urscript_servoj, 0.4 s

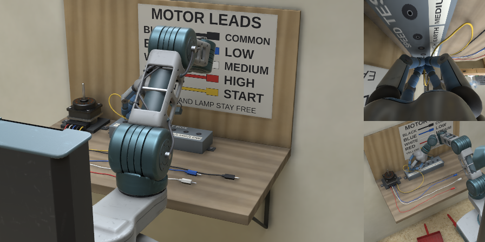R joints 4 -7 39 81 -57 36 -81, 668 249 78, 6 68 -73, -64 59 49, 3, tips 0 -9 157, 12 0 157, 0 13 159, -13 0 160. Torso joints 518. Camera -833 -554 719, 86 36 -37, 39 -92 0
servoj([0.0666, -0.1137, 0.6724, 1.4162, -0.9896, 0.6263, -1.4189])
rq_move(250)
set_thumb([0.000, -0.009, 0.157])
set_index([0.012, 0.000, 0.157])
set_middle([0.000, 0.013, 0.159])
set_ring([-0.013, 0.000, 0.160])
set_torso([0.518])

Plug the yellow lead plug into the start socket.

servoj([0.0744, -0.1034, 0.7216, 1.3951, -1.0255, 0.5995, -1.4162])
rq_move(255)
set_thumb([0.000, 0.013, 0.142])
set_index([-0.021, 0.000, 0.133])
set_middle([0.000, -0.024, 0.132])
set_ring([0.024, 0.000, 0.132])
